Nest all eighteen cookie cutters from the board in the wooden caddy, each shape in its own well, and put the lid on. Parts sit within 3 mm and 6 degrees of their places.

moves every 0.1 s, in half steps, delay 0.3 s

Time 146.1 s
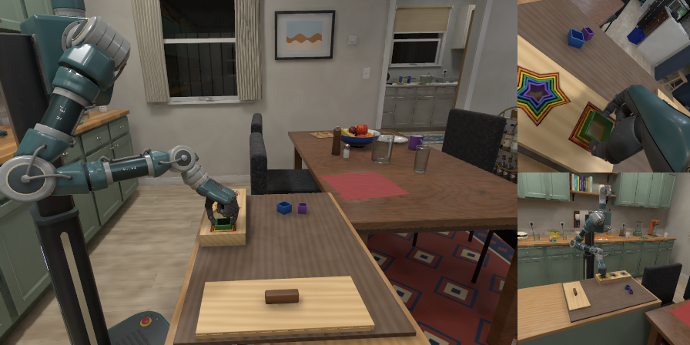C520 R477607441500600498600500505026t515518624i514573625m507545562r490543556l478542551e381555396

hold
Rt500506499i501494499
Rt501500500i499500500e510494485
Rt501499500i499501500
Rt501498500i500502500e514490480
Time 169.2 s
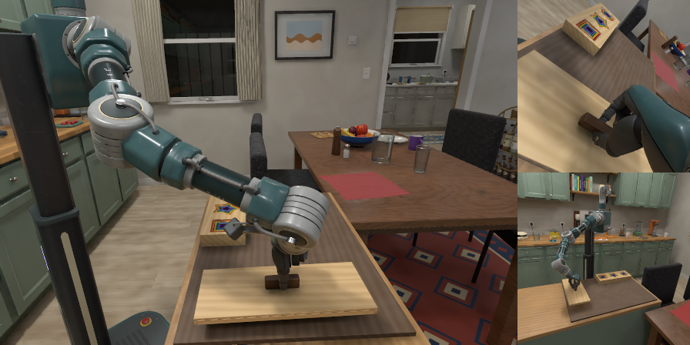C520 R514601372501600500496500600005t515531624i516558626m507544567r490540559l479540554e445525371

R469490589500540500500e426522489
R469494596500544500500e425532499
R470496597502546499500m500500499r500502499e429544510
R471496599502546499500e436544518
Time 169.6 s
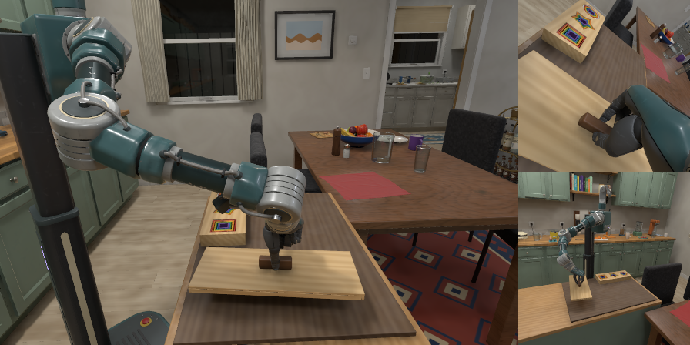C520 R511597383501600499514501599005t515531624i516558626m507544565r490541557l478541552e433524366

R471496599500546500500e447534516
R469498600500546500500
R468498599502546499500
R468498599502544499500
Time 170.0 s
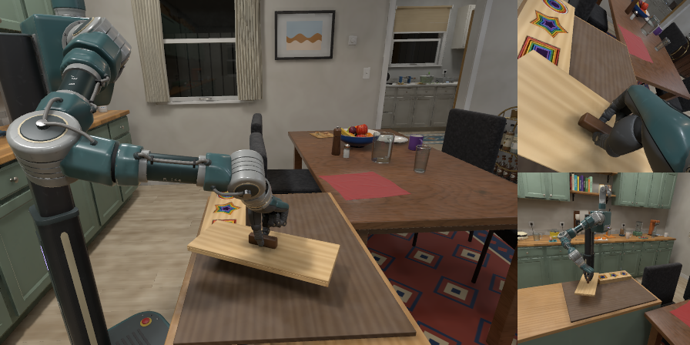C520 R504596404501600499545500589005t515531624i516558626m507545563r490543556l478542551e417532367

R470498597503544501500e466570556
R470500597501546502500
R470502597500546500500
R472504596499546498500
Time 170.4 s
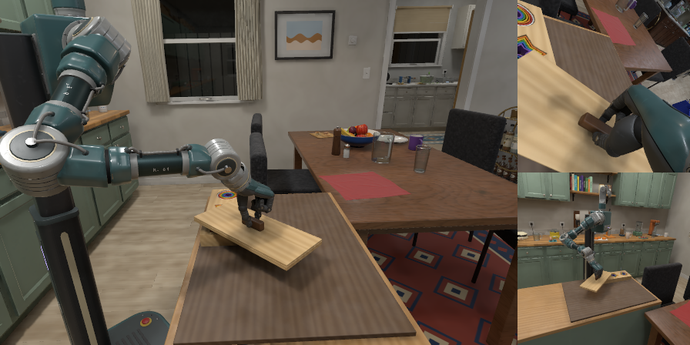C520 R498596424501600499572500569005t515531624i516558626m507545563r490543556l478542551e408539371

R472504596500546500500e475570609
R473504595498544501500e494550587
R475506585498540501500e511532561
R478504572499536498500e520524544
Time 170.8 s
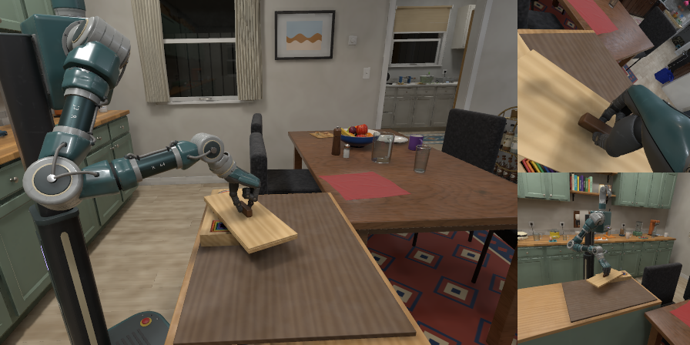C520 R492597445501600499591499541005t515531624i516558626m507545563r490543556l478542551e400558391

R483502553500526500500e522516529
R488500535500516500500e523508514
R493500516500508500500e515502502
R496500505e508500498
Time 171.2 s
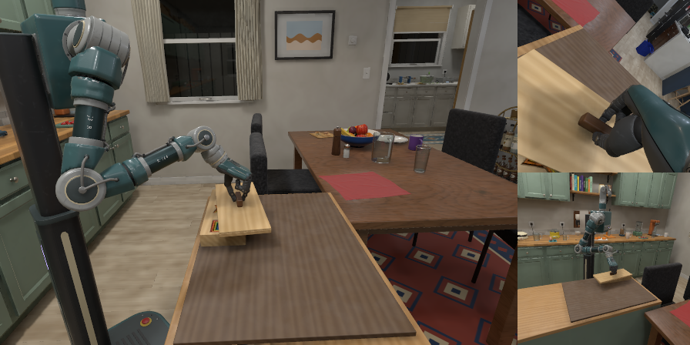C520 R487598464501600499599499512005t515531624i516558626m507545563r490543556l478542551e400566407

Rt504528488i505473487
hold
hold
hold
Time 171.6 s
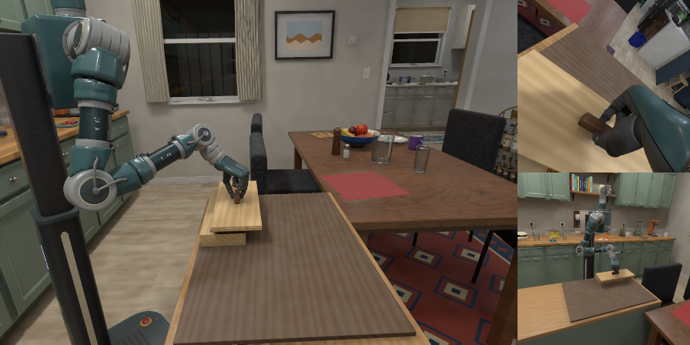C520 R485599469501600499600499504005t515531624i516558626m507545563r490543556l478542551e403567409

R499498498
hold
R499498498
hold
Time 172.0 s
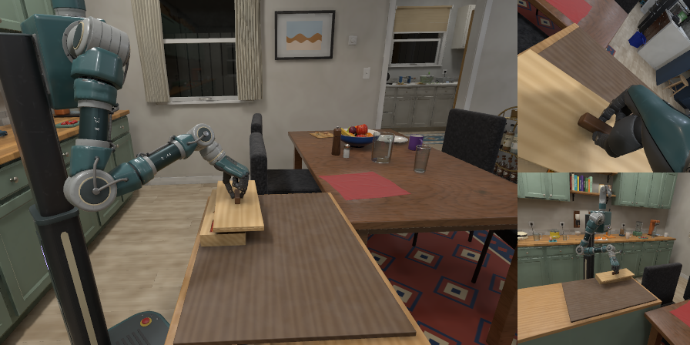C520 R485599469501600499600500504005t515532624i517558626m507545563r490543556l478542551e403567408

hold
hold
R489498502498502501500e504498495
R481498504e505496490
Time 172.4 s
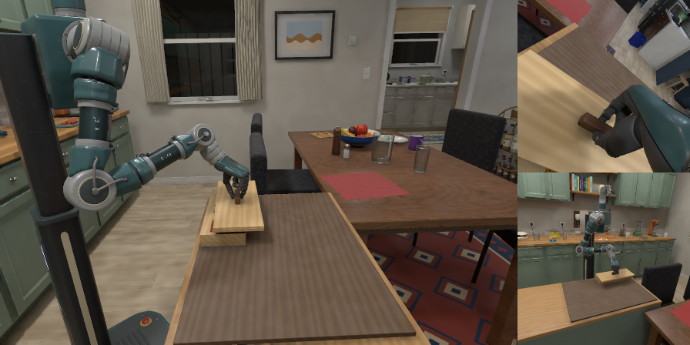C520 R486599468501600499600500504005t515532624i517558626m507545563r490543556l478542551e403567408

R474498504498504504500e508494486
R470500504499506505500e500498493
R473502505499506505500
R477504505t505527489
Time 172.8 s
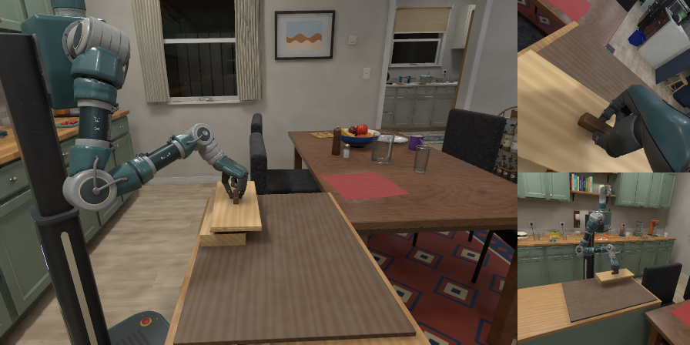C520 R484599468500600498600500504005t515532624i517558626m507545563r490543556l478542551e404567407

R484504505499502503500e500496496
R489504502e509494488
R496502500e508498490
hold
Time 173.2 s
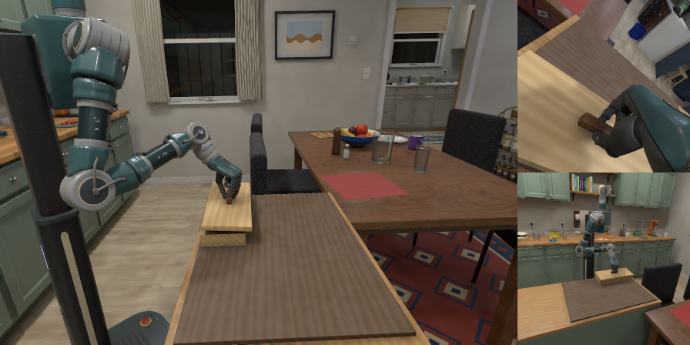C520 R478599469497600497600503500005t515532624i517558626m507545563r490543556l478542551e403566407

R498498501
hold
hold
R498504501500494500500
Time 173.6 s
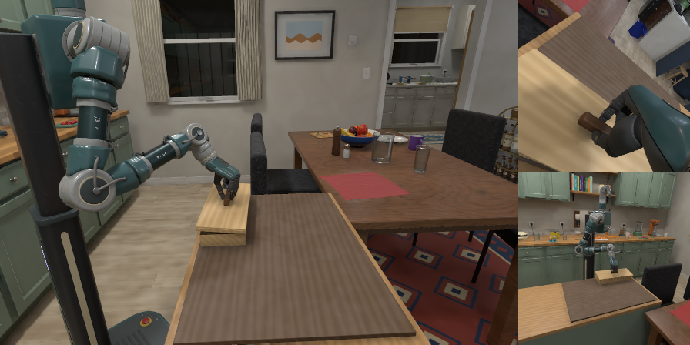C520 R477600469496600497600504499005t517532624i517558626m507545563r490543556l478542551e404566406

R497508499500490500500
R497508499
R496506500
R491504501501500497500
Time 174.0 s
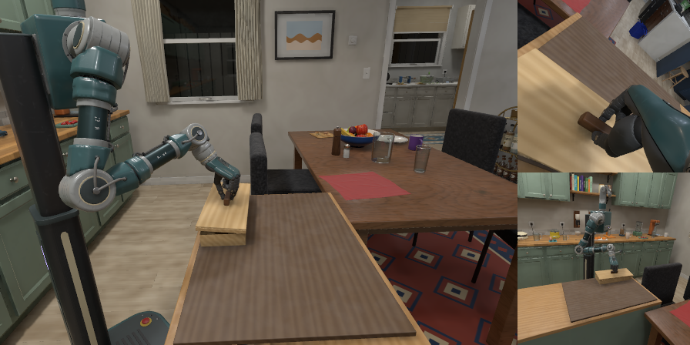C520 R477601469496600497600504501005t517532624i517558626m507545563r490543556l478542551e404566405

R489502502
R489502502501500495500
R491502501500500493500
R493504500499500491500
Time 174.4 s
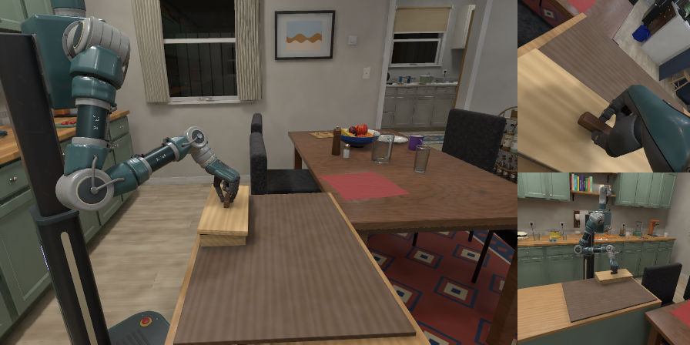C520 R477603469496600497600504504005t517532624i517558626m507545563r490543556l478542551e403565403

R496506500500500493500
R498506501500500496500
R500506500
R501506502
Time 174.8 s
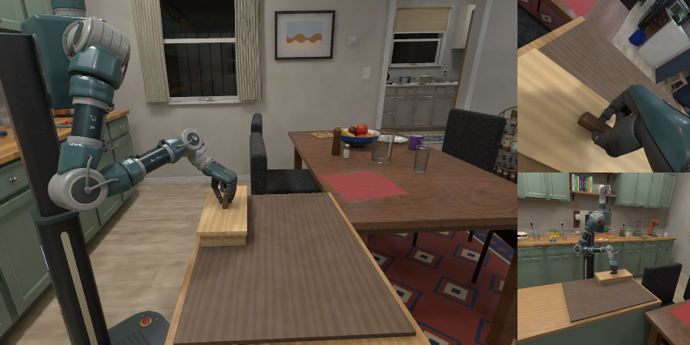C520 R476604469501600497600499504005t517532624i517558626m507545563r490543556l478542551e400564403

R498504501
R498506501
R498498501
hold
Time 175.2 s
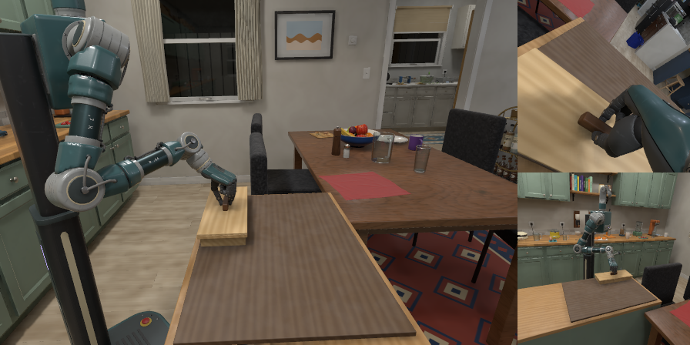C520 R476605469503600497600497504005t517532624i517558626m507545563r490543556l478542551e399564402

hold
hold
hold
hold
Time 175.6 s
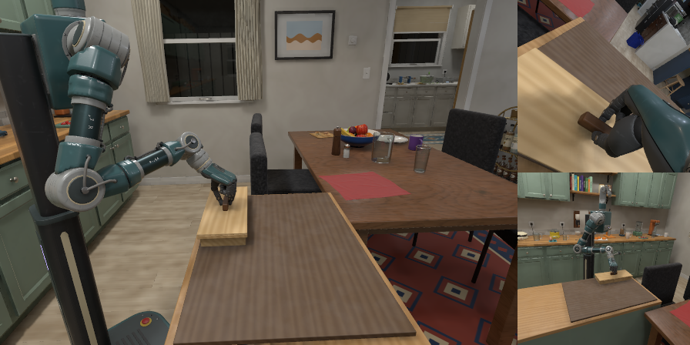C520 R476605469503600497600497504005t517531624i517558626m507545563r490543556l478542551e399564402

R498500501t502515496i502486495
Rt500501500i500499500
Rt500499500i500501500
R498498501t500501500i499500500
R498490501t500500499i500500499
R498476501t500499499i500500499
R501456506t500493499i500508499m500500502r500499502l500499501
R504440511t499487500i499515499m500499505r500496503l501497503
R512428523t499484501i499519500m500499504r500498506l500499504
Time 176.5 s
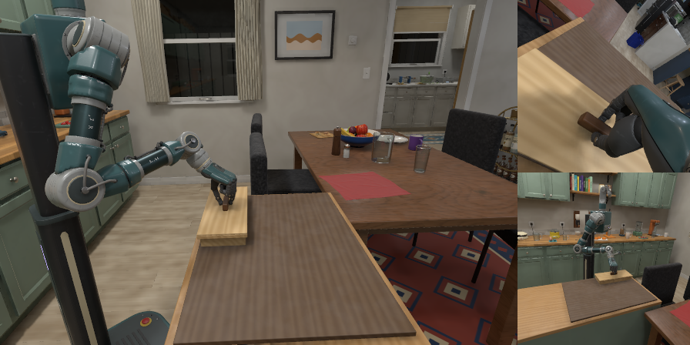C520 R476604469503600497600497504008t516530625i516560626m507545563r490543556l478542551e399564403

R519424535t499484501i499518500m500499507r500499504l501499503e553522545
R522428545t499491500i499511500m499500506r500500503l500500502e562524556
R522440548m499500506r500501504l500500503
R518456541t500499500i500501500l500500503
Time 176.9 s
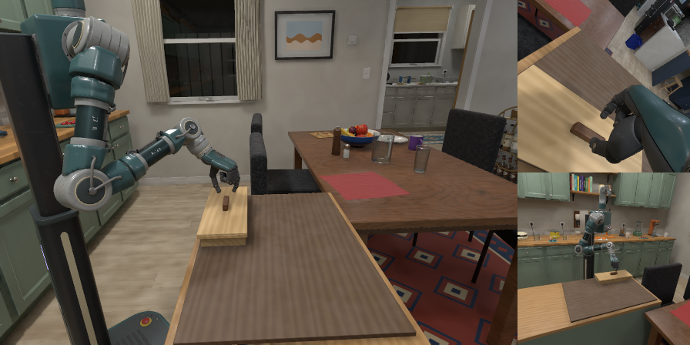C520 R477592471503600497600497504026t516518624i516574625m507544567r490540559l478539554e403566406

R513472529
R505486516r500500502l501500502
hold
Rr500499501
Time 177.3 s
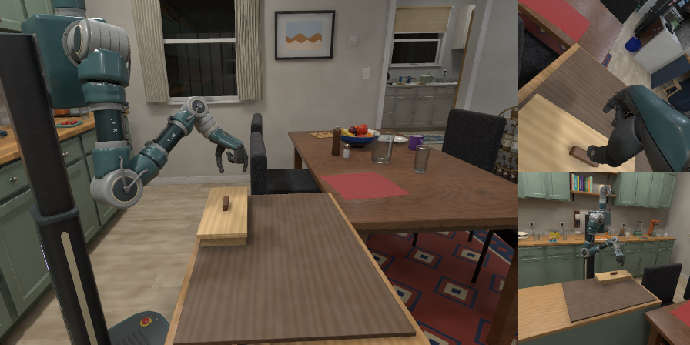C520 R482579481503600497600497504040t515509624i515584625m506543574r490541564l478540557e415570419

hold
hold
hold
hold
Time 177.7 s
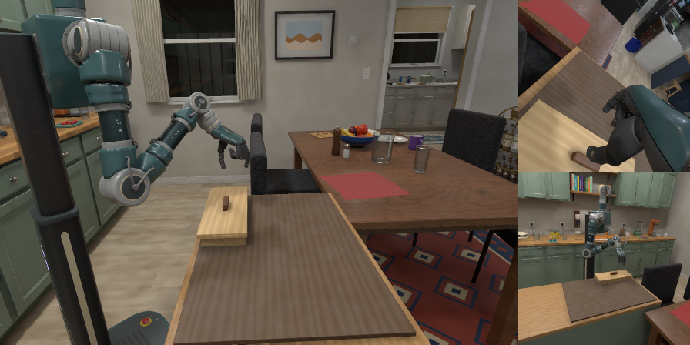C520 R483578482503600497600497504040t515509625i515584625m506543574r490541566l479540559e417571422

R497498499
hold
hold
hold
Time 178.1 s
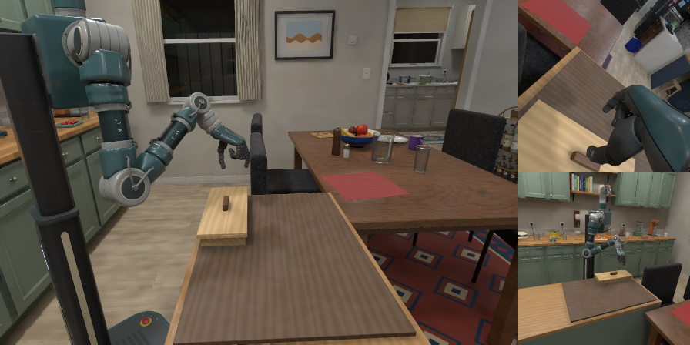C520 R483578482503600497600497504040t515509625i515584625m506543574r490540566l479540559e417571422

hold
hold
hold
hold
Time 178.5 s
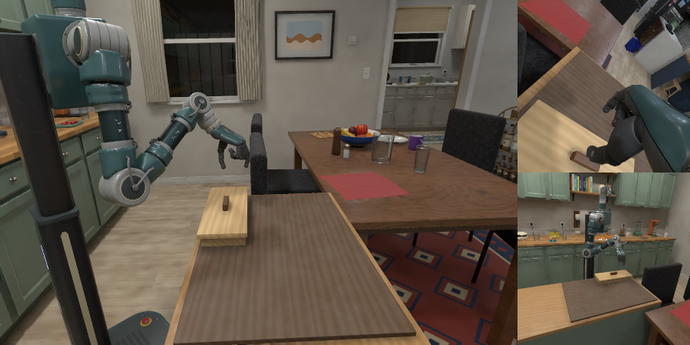C520 R483578482503600497600497504040t515509625i515584625m506543574r490540566l479540559e417571422

done
